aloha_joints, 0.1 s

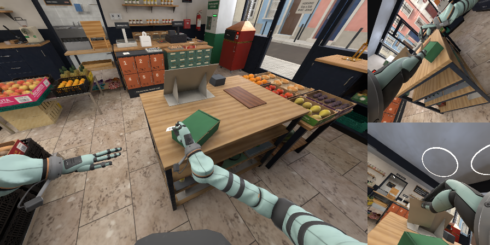R joints 30 25 -48 114 -41 -48 103, 501 7 1037, 80 47 -39, 44 0 90, 0, tips 13 33 104, 18 42 105, 3 46 104. L joints 46 110 -69 134 -32 12 105, 354 274 993, 18 -22 -96, -59 76 -28, 24, tips 47 -87 63, 22 -118 84, 4 -129 86. Torso joints 283. Base. Camera 122 -7 1418, 74 -5 -67, -6 -100 0
[0.804, 1.918, -1.201, 2.337, -0.566, 0.214, 1.829, 0.30, 0.047, -0.087, 0.063, 0.022, -0.118, 0.084, 0.004, -0.129, 0.086, 0.516, 0.428, -0.838, 1.991, -0.721, -0.837, 1.794, 0.00, 0.013, 0.033, 0.104, 0.018, 0.042, 0.105, 0.003, 0.046, 0.104, 0.283, 0.000, 0.000, 0.000]

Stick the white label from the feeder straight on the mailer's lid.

[0.803, 1.918, -1.201, 2.333, -0.555, 0.218, 1.816, 0.30, 0.047, -0.087, 0.063, 0.022, -0.120, 0.081, 0.004, -0.129, 0.085, 0.518, 0.426, -0.839, 1.988, -0.720, -0.837, 1.793, 0.00, 0.014, 0.038, 0.103, 0.017, 0.038, 0.104, 0.003, 0.044, 0.103, 0.283, 0.000, -0.045, 0.065]
